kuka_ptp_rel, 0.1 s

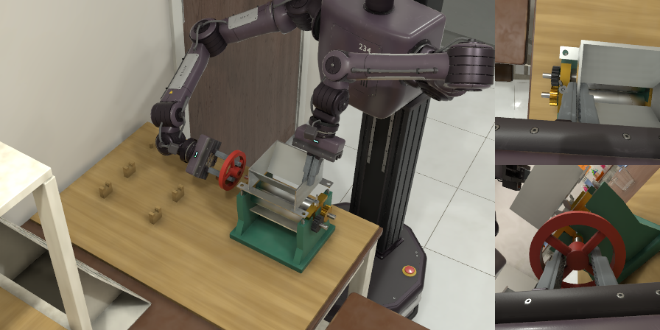R joints 53 50 -73 77 -47 69 -111, 474 -103 137, -20 98 0, 69 14 -71, 33. L joints 138 33 -119 127 -70 9 11, 449 135 250, 37 8 -93, 21 -98 0, 3. Torso joints 670. Base. Camera 1427 916 1432, -52 -52 -67, -71 70 0

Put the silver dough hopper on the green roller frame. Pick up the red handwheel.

R: GRIP(0.2)
L: PTP_REL {A1 -0.99, A2 0.05, A3 -0.58, A4 0.26, A5 0.47, A6 -1.42, A7 0.14}
L: GRIP(0.2)
